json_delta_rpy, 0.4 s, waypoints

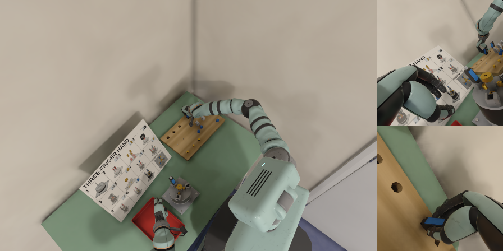R 603 -451 848, -3 -26 -97, 99 -14 0, 13, tips 13 27 104, 20 53 105, 6 52 105. L 390 85 978, 23 -46 -86, -79 42 -44, 24, tips 13 -21 104, 18 -58 105, 4 -58 105. Base. Camera 130 259 2086, 30 -44 -85, -84 -54 -1

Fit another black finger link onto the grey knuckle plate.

{"right": {"position": {"x": -1.5, "y": 2.4, "z": 23.8}, "rotation": {"roll": 0.0, "pitch": 0.0, "yaw": 0.8}, "grip": 0.00, "thumb": {"thumb_x": 0.7, "thumb_y": 12.8, "thumb_z": -4.3}, "index": {"index_x": -1.1, "index_y": -7.0, "index_z": -2.1}, "middle": {"middle_x": -0.7, "middle_y": -6.7, "middle_z": -2.7}}, "left": {"thumb": {"thumb_x": 0.4, "thumb_y": 0.1, "thumb_z": -0.3}, "index": {"index_x": -0.1, "index_y": 0.2, "index_z": 0.8}, "middle": {"middle_x": 0.0, "middle_y": -0.1, "middle_z": 0.1}}, "base": {"forward": 0.1, "left": -0.1, "turn_left": 0.0}}
